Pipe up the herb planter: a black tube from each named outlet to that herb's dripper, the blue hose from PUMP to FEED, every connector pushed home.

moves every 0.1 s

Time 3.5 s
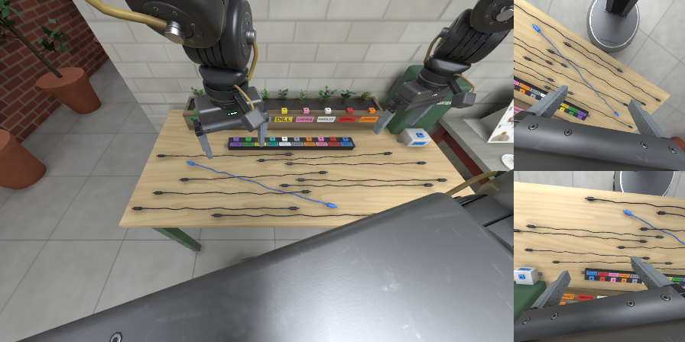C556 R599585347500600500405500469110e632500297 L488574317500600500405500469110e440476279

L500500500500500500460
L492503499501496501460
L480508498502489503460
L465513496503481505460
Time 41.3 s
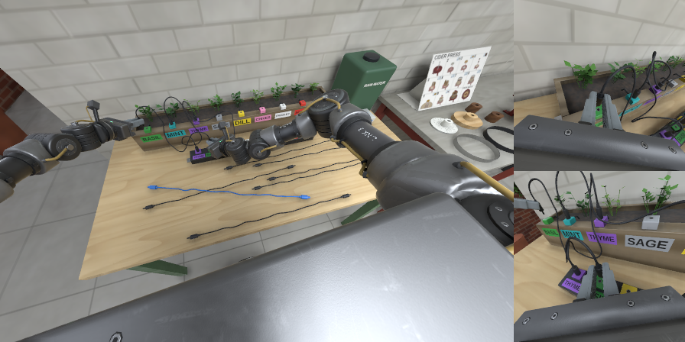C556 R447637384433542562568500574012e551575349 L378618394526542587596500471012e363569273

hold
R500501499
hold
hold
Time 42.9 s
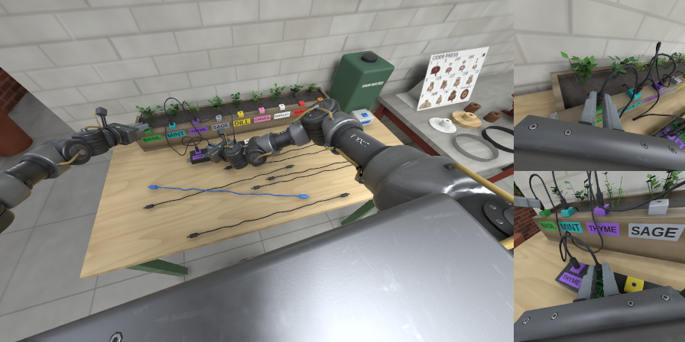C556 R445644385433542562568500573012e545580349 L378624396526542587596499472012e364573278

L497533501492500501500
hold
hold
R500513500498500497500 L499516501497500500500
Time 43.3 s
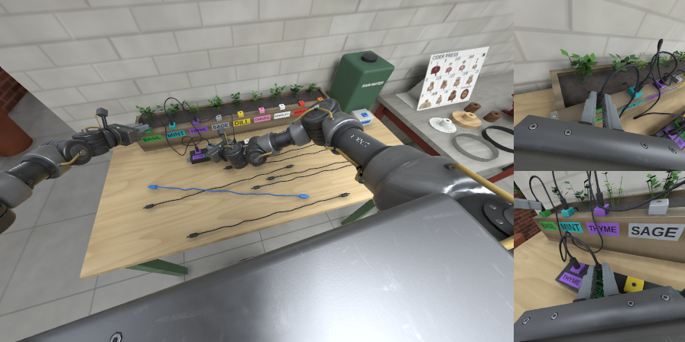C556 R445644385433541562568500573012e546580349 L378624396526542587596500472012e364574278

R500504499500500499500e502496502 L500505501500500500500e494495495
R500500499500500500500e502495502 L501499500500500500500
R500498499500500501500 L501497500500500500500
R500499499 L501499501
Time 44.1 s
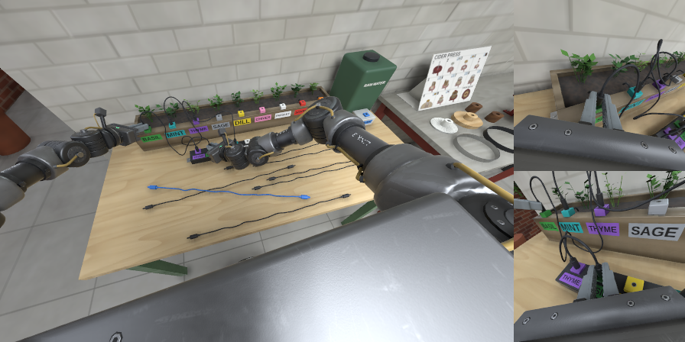C556 R446643383433541562568501573012e548579347 L379624394526542587596500472012e364572274

hold
hold
R500500501500500500500 L500501501500500500500
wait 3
R500500500 L500500500
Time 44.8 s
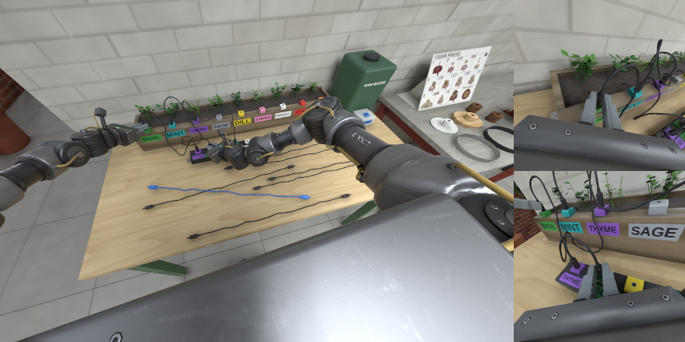C556 R446643382433541562568500573012e548579347 L380624394526542587596500472012e364572274

hold
hold
hold
R500500500500500500513 L500500500500500500513
hold
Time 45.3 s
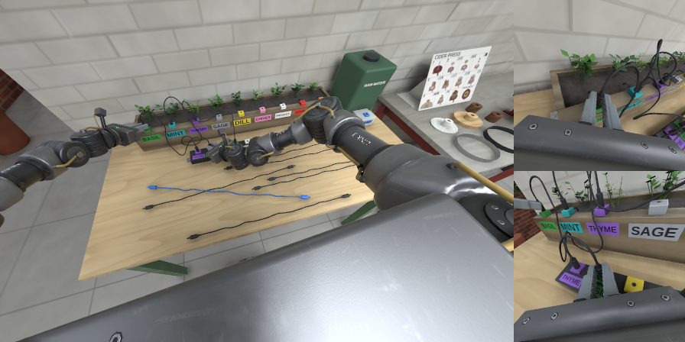C556 R446643382433541562568500573016e548579347 L380624394526542587596500472012e364572274

hold
hold
hold
R506497494499499499500 L499498495499501501500
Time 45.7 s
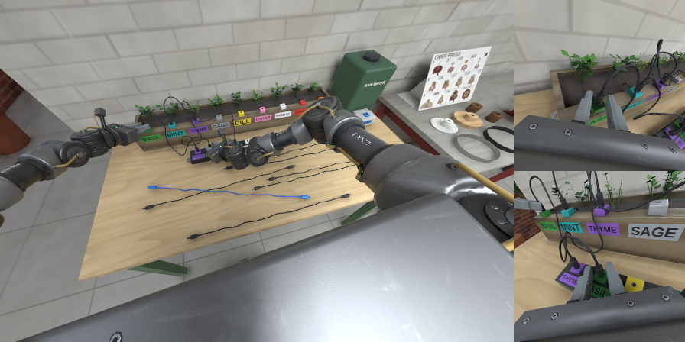C556 R446643382433541562568500573025e548579347 L380624394526542587596500472025e364572274

R515493486498499497500 L497496486
R526488477496497491500 L494490476495505506500
R534485470493494484500 L492486468490510514500
R541484468491493480500e526458510 L490482465487514519500
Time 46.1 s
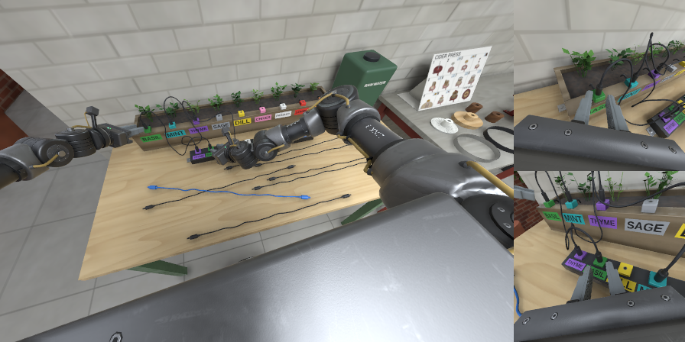C556 R456639373436553556564496577025e558570350 L377620385527550582593507465025e358563268

R546489470491492479500e519455508 L490484464485516520500
R547495473491492479500 L492485464485516520500
R550499474490493478500 L493487462485516521500
R551502476490493477500 L497492460485515521500
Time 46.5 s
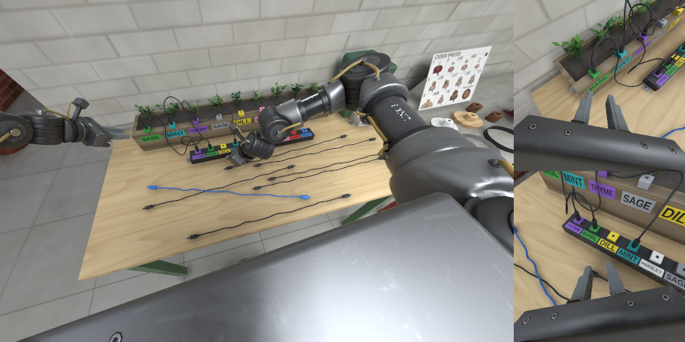C556 R476636361450576541553489584025e564553352 L374614369525573563578523442025e354545265

R552505478490493477500 L502498459485515520500
R552507478490493478500 L508506461485516520500
R552508478490493478500 L513513464485516520500
R552508478490493478500e496480499 L518519469484515521500
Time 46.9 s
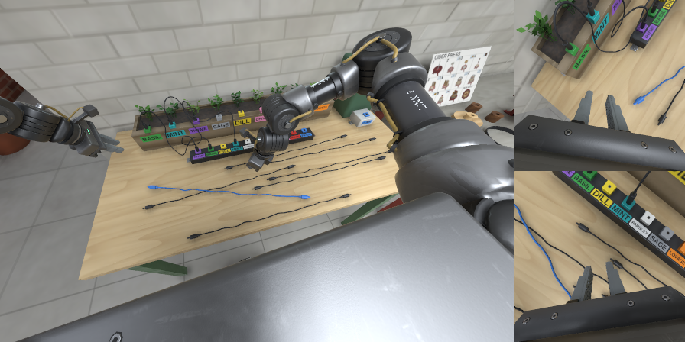C556 R494638353470591528541486590025e566543353 L376615355515588544558528424025e356534266

R553508478490493477500e494482499 L522524473484515521500
R553508478490492477500e492487499 L523527476485516521500
R552508478490492478500 L523528478486515521500
R552507477490492478500 L522529480485515520500e536507541
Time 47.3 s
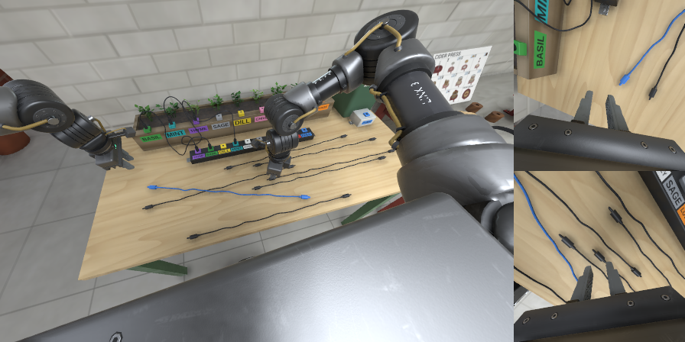C556 R516641344498599513526488596025e565537352 L385625344494597523531524408025e367530280

R552507477491493478500 L520531482485515520500e539516541
R549509475491493478500 L517535485486515520500e545520541
R546512471490493478500 L513538488486515520500
R536512472492494482500 L507532493489511515500
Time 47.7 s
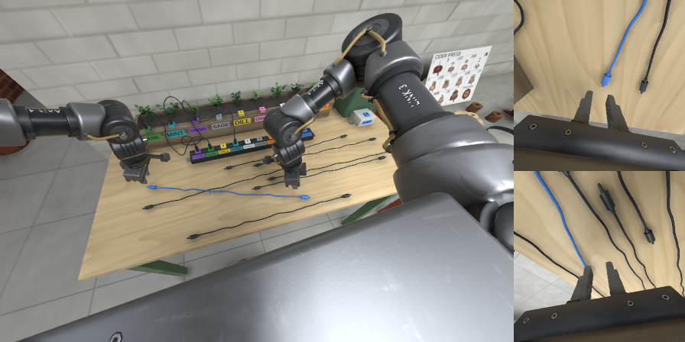C556 R540645332532595500511497599025e559540352 L393641336465594505502506400025e386539297

R522511477495496489500 L503523497494506509500
R510508484498498495500 L500514498498503504500
R503504491 L500507499499501501500
R501501496500500499500
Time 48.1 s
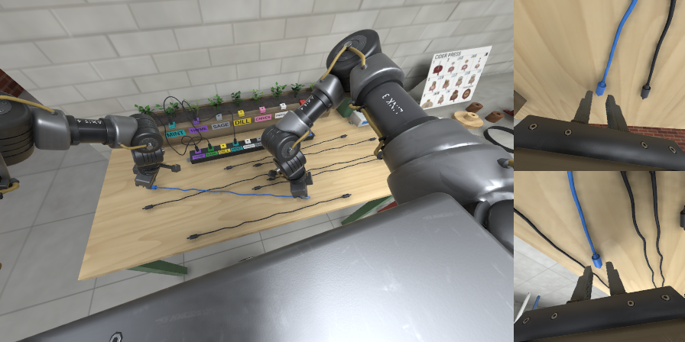C556 R546648325541591497507500600025e554545353 L394648335458591502495500400025e393545302

hold
L500500500
hold
hold
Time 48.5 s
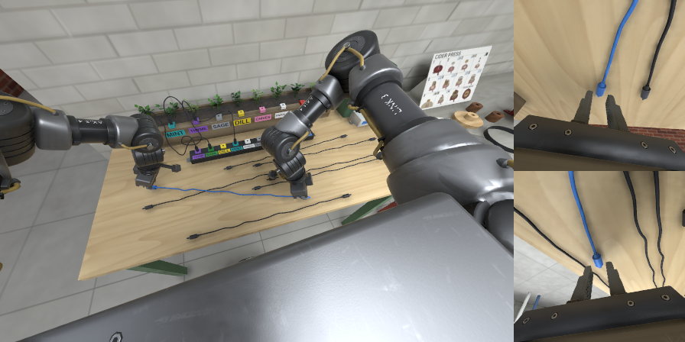C556 R546648324542591497507500600025e554546352 L394648335458591502495500400025e393545302

hold
R500508499499500498500 L500506500
R500515499499500497500 L500513499500501500500
R500516499 L500516499
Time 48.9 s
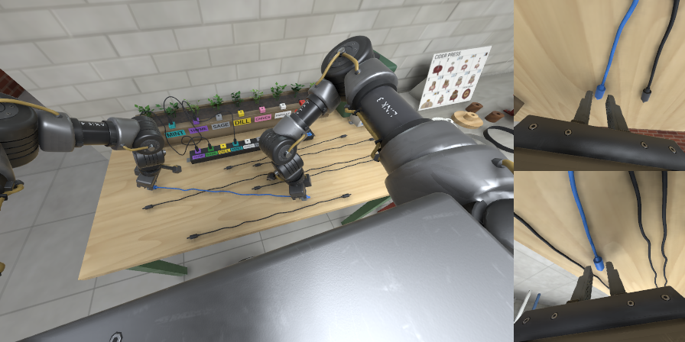C556 R546652324544590496507501600025e552549352 L394651335458591502495500400025e393547302

R500513500 L500513500
R500507500 L501507500
hold
L500500499
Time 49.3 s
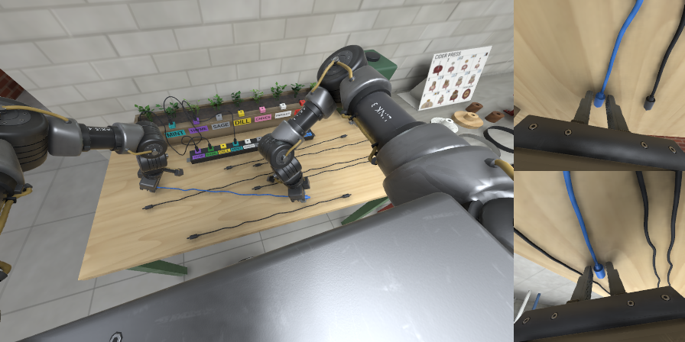C556 R546655324544590496507501600025e551552352 L394655335458591502494500400025e394549302

hold
hold
hold
R500500500500500500475 L500500500500500500475
hold
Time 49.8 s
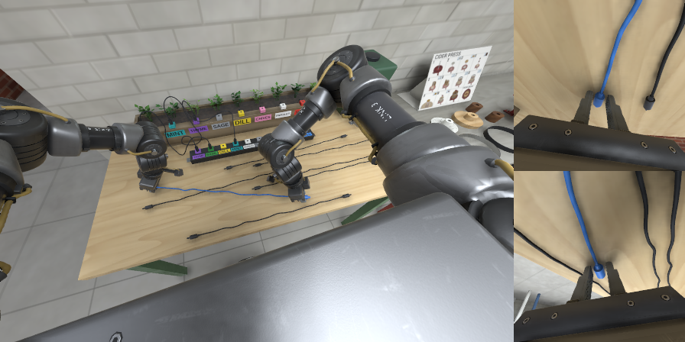C556 R546655324544590496507501600025e551552352 L394655335458591502494500400025e393549302

hold
hold
hold
hold
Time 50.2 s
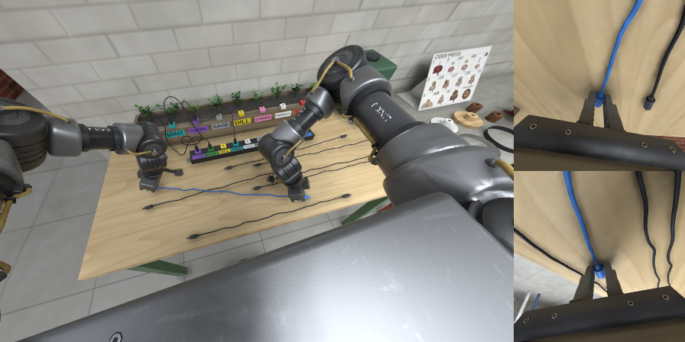C556 R546655324544590496507501600016e551552352 L394655335458591502494500400015e393549302

hold
hold
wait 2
R500489499500499500500 L501486500500499500500
R501476500500498500500 L502472499500498500500
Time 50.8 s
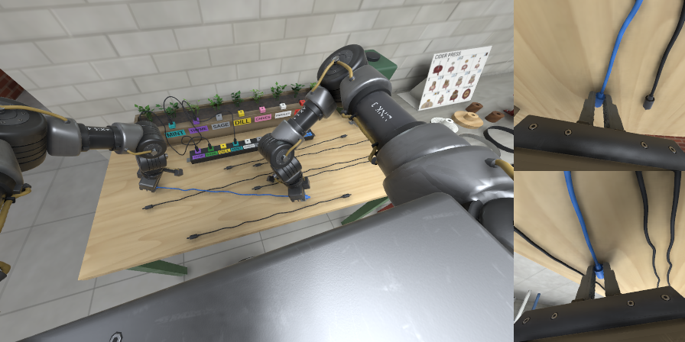C556 R546653324544590497506501600015e552551352 L394653335458591502495500400015e393548302

R505465503500495500500e507466501 L509460492500495500500
R513460507500493500500e514460499 L518458483500493500500
R525467515500492500500 L530469473500492501500e515469504
R535481521500492500500 L539485466500492501500e527475509
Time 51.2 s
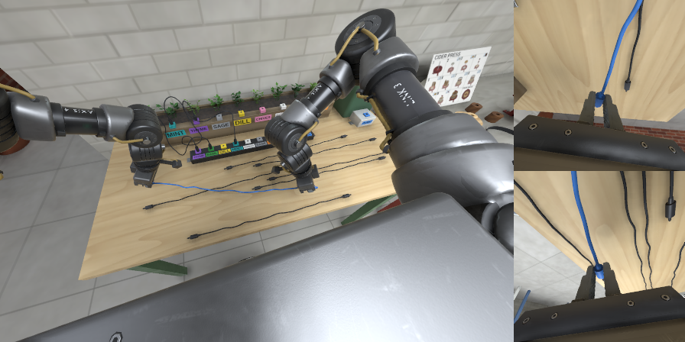C556 R550640327544590500499500600015e559536352 L399639330458591500502501400015e395536302

R540493526500492501500 L544495463499492500500e531484511
R542499527500491501500 L546500461499491500500e535490512
R540507526500491500500 L545505460499491500500e539495513
R535516523501491500500 L541512462499491500500e534507512
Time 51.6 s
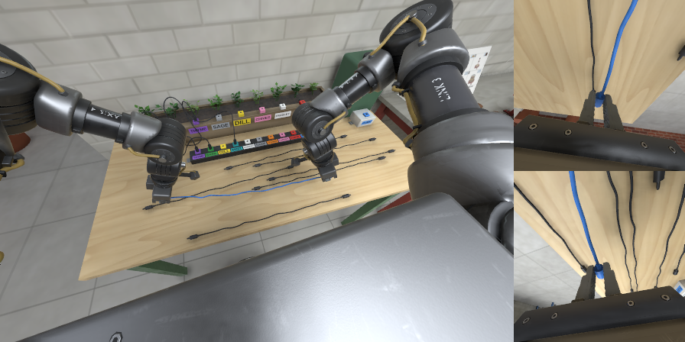C556 R568638339542590506485501599015e579534350 L420637312458590494516501401015e409531307

R526530516501491501500 L532528471499492499500
R514539509501492501500 L520542482500492499500
R505533505500495500500 L509538492
R500521502 L502525497500498500500
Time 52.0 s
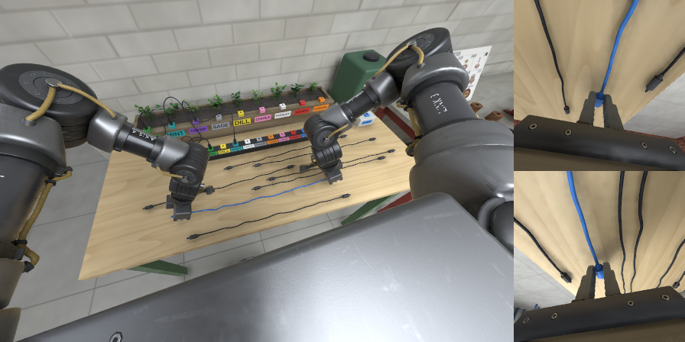C556 R576652343541591511474500597015e586544349 L429651303459590489526500403015e417544310

R499511499 L500514499
R499505498 L501507499
R500502499
hold
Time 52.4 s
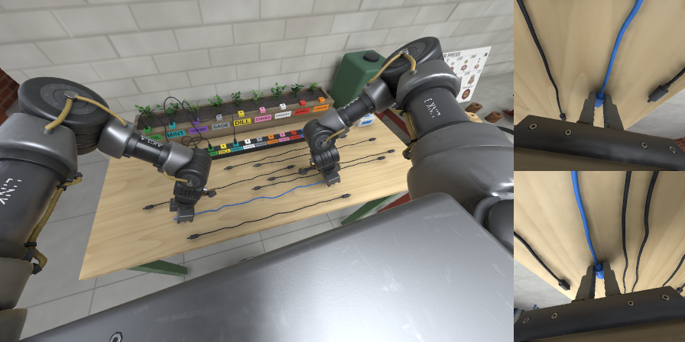C556 R576655344541591511474500597015e586547349 L430655304459590489526500404015e418548311

hold
hold
hold
hold
R500500500500500500510 L500500500500500500510
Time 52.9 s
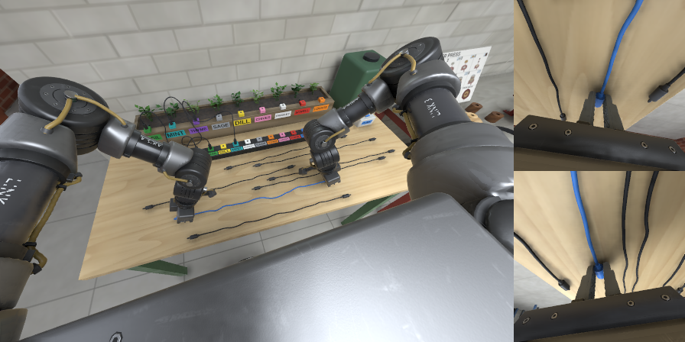C556 R576655344541591511474500597015e586547349 L430655304459590489526500404015e418548311

hold
hold
hold
R500493500 L500494500
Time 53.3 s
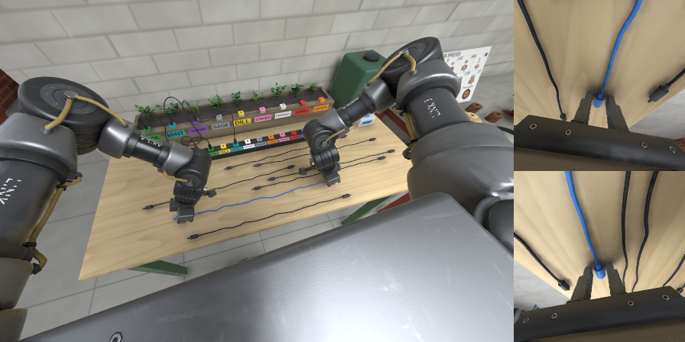C556 R576655344541591511474500597025e586547349 L430655304459590489526500404025e418548311

R499481500 L500484500
R490473504500499500500 L493476502500499500500
R475471511500498500500 L482472505
R461476518500498500500e465477506 L469476509500498500500
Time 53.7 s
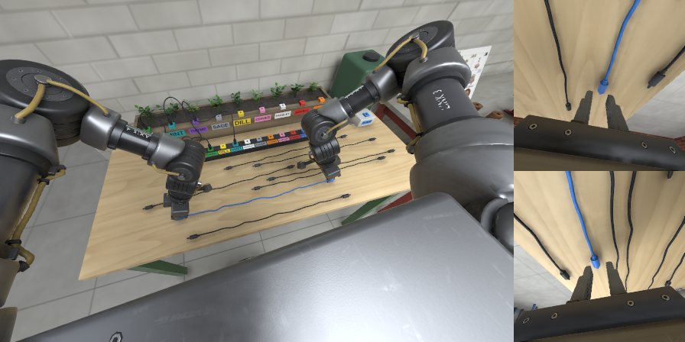C556 R571646346540591511473500596025e583540350 L426646305459590489527500404025e413540309

R452482522500498499500e456484507 L460485512
R449488523500498499500e454491505 L456492514500498500500
R450491523500498500500 L457494514500498500500
R453499522 L459499513500498500500e474495488
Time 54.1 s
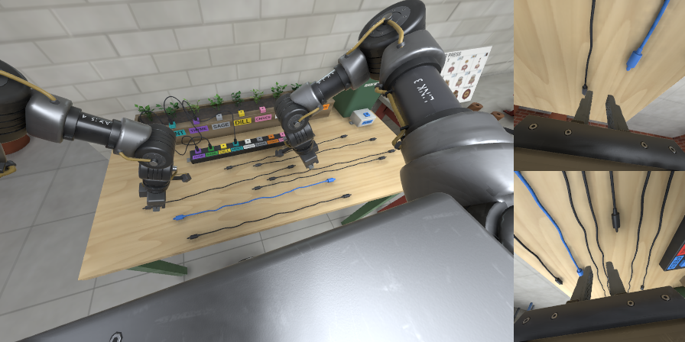C556 R551639355541591512470500595025e565534351 L409641310459591487530500405025e400533304

R457512520500498501500 L463509512500498500500e481504492
R468522515 L471517509500498500500e485514495
R484523508 L485519505e488521497
R496517502501499500500 L496513502e492519498
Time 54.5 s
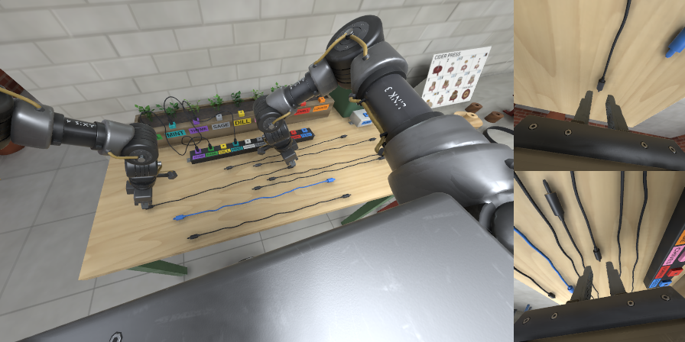C556 R537645362540591513468501595025e552541352 L397646314460591486532500405025e393538301

R501509500 L501506499
R501503499 L502502499
hold
hold
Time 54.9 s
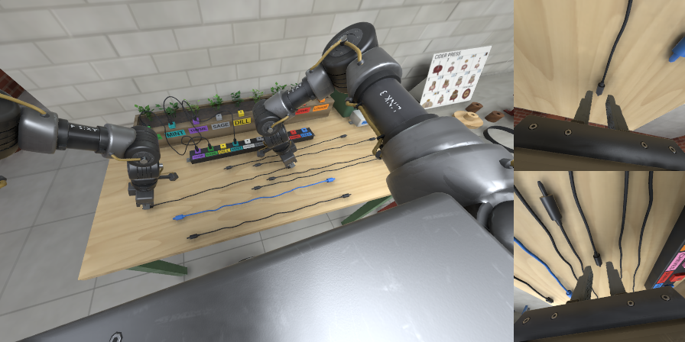C556 R537648362540591514468500595025e551542352 L397648314460591486532500405025e392540301

hold
R501500500
hold
hold
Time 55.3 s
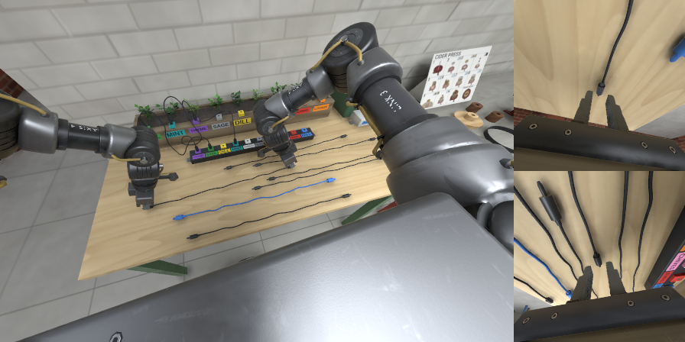C556 R537648362540591514468500595025e551542352 L397648314460591486532500405025e392540301

L500499499
R501500500
hold
hold
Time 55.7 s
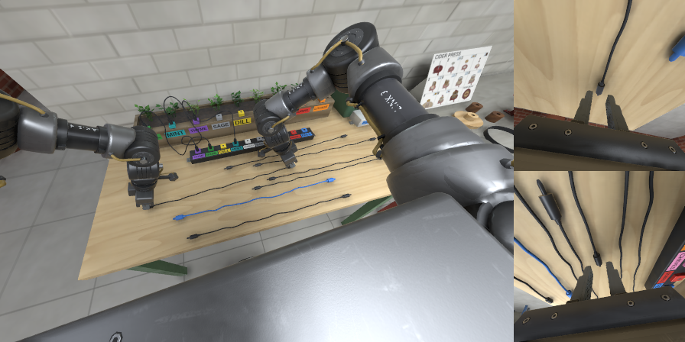C556 R537648362540591514468500595025e551542352 L397648314460591486532500405025e392540301

hold
R500506499 L500507500
R499513498499500500500 L500514500
R499516499 L500516500
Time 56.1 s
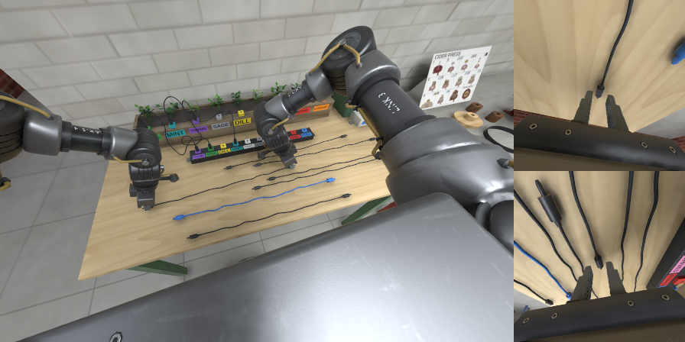C556 R537651361540591513468500595025e551545352 L397651314460591486532500405025e392543301

R500513500 L500513501
R500507500 L501508500
hold
hold
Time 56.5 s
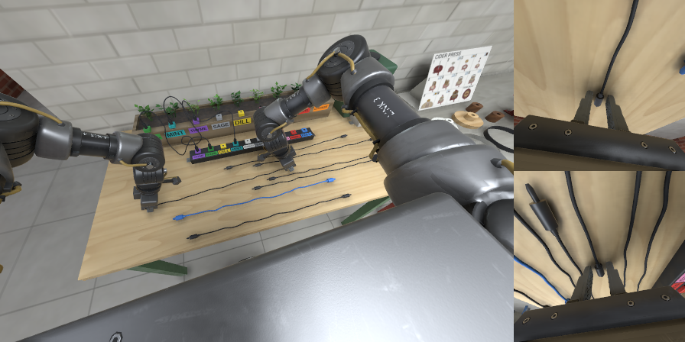C556 R537655361540591513468501595025e550547352 L397655314460591486532500405025e393546302

hold
hold
hold
R500500500 L499500500
hold
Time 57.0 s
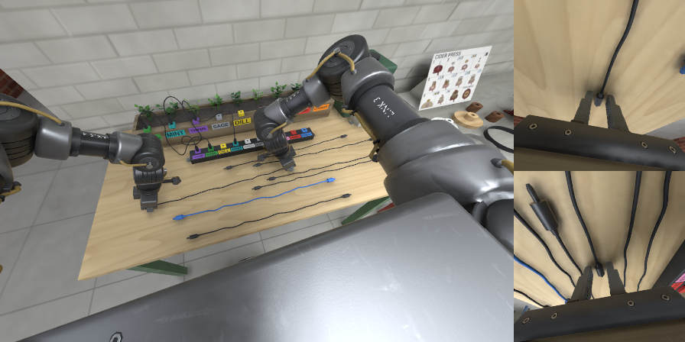C556 R537655361540591513468501595025e550547352 L397655314460591486532500405025e393546302

hold
hold
R500500500500500500475 L500500501500500500475
hold
hold
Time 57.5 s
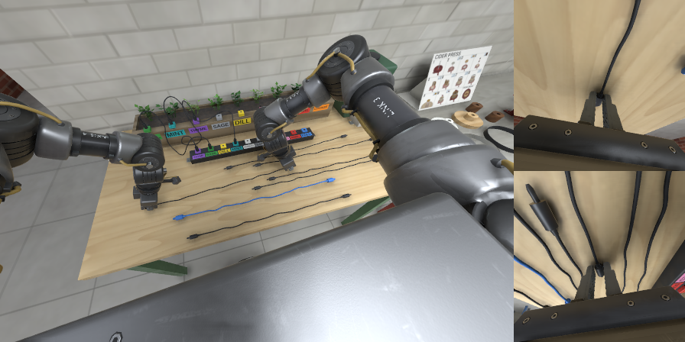C556 R537655361540591513468501595013e550547352 L397655314460591486532500405013e393546302

hold
hold
hold
R499495500501501501500 L500492500501499499500
R498485501501502504500 L500479502503498497500
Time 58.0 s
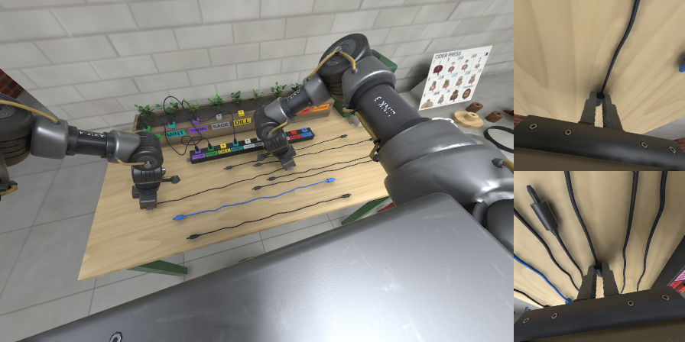C556 R537653361539591513468499595012e550547352 L397652314461591487533501406012e392545301

R495473503502504509500 L500464509507496494500
R490463507503507514500 L501452518511493490500
R486459511504510518500 L501446527513492487500
R483459514504510519500 L501447532513492487500
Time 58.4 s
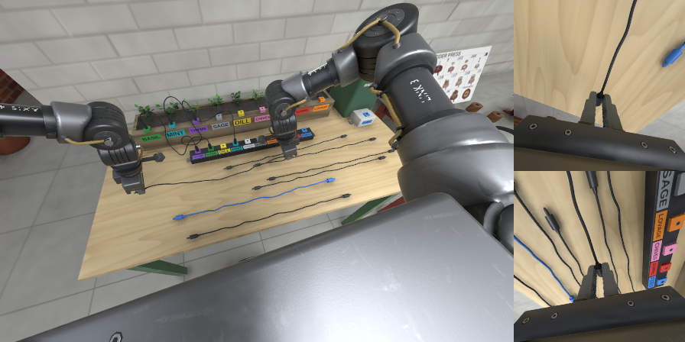C556 R532638365520597515481489598012e564535352 L397632323476597499543510410012e381530292

R481460516504510519500 L501451539513491487500
R479462517504510520500 L501456545514491486500e485479480
R476465520504510520500 L501462552514491486500
R473468522504511520500 L502468557515491486500
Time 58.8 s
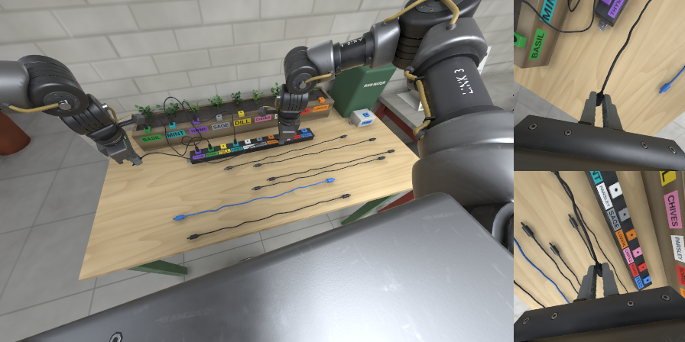C556 R522622373494598519500480598012e579528349 L398615343495598517557517420012e374521284

R470471525504511520500e520495494 L502472560515491486500
R467474527504510521500e514500496 L502476561515491486500
R466478527505510521500 L510481560515491486500
R465481528505511521500 L524488557515491486500
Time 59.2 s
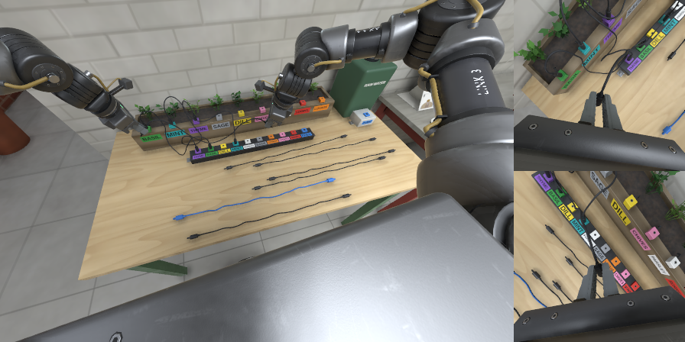C556 R510612383472592527519478596012e585527347 L400605366509593535569519431012e374523285

R465483528505511521500 L539498547515491486500
R465484528505510520500 L551509532515490487500
R465485529505510520500 L558516520515490486500
R465486529504511520500 L561519513515491486500e503534509
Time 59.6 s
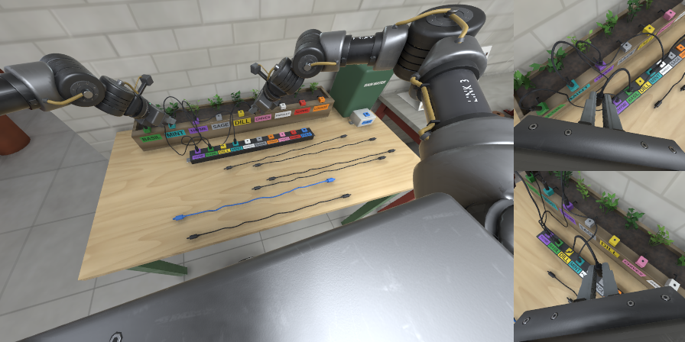C556 R495605395451578539540481590012e585534348 L419607381520580556582517445012e376535289

R469490531504511520500 L560520510515491486500e507534510
R472495536505510520500 L563521510515491486500e513540513
R480503539505510520500 L562522509514492486500
R489511540505510520500 L559525508514492486500
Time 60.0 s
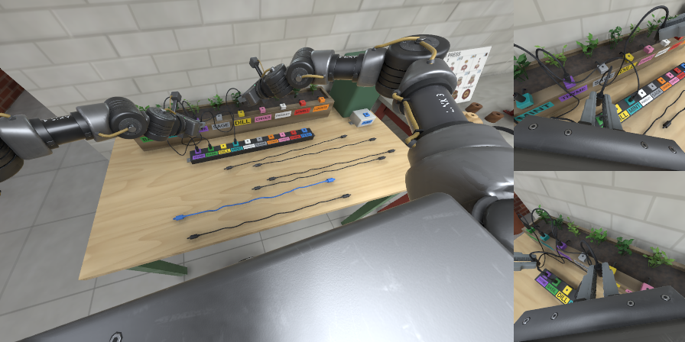C556 R483603412437557553559492580012e582545350 L447616387526560576592509461013e381551295

R495522536505509518500 L548534505514492487500
R498532528504508515500 L534547500513492488500
R499533517503506510500 L519548496509494491500e517552497
R499527507e492522499 L508537494505497495500
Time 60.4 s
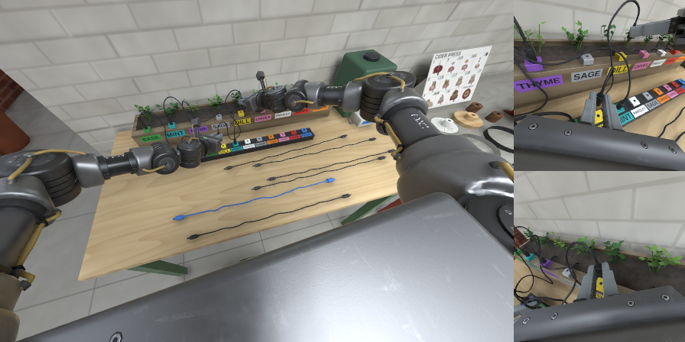C556 R482615422434542562568500573012e580562349 L459633387526543586596500471013e390574296

R499517500 L503522495
R500508498 L502511496
R500503499500500500500 L502504498
hold
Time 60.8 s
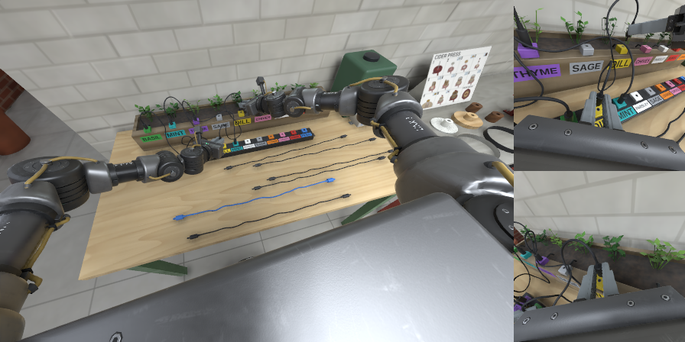C556 R482618423433542562568500573012e579565350 L459638387526542587596500471013e391579296

R500501499 L500501500
hold
hold
R500500500
R500501500
